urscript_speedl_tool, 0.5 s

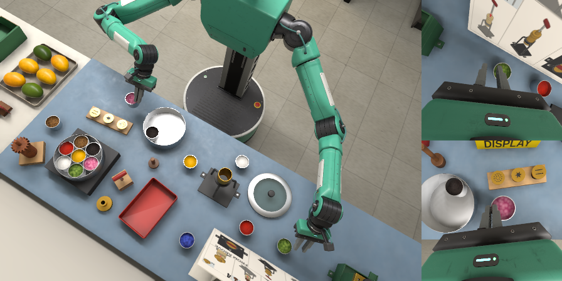R -212 1089 624, -23 88 -43, -93 -6 37, 4. L 422 1101 46, -18 84 -51, -97 -7 22, 22. Base. Camera 1194, 8 92 38, 100 -9 0

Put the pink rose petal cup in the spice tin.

speedl(in_tool([0.054, -0.183, 0.011, 0.09, 0.01, -0.13]), a=5) # right
rq_move(255) # right
speedl(in_tool([0.000, 0.000, 0.001, 0.00, 0.00, 0.00]), a=5) # left
rq_move(204) # left
set_base([0.000, 0.000, 0.000])
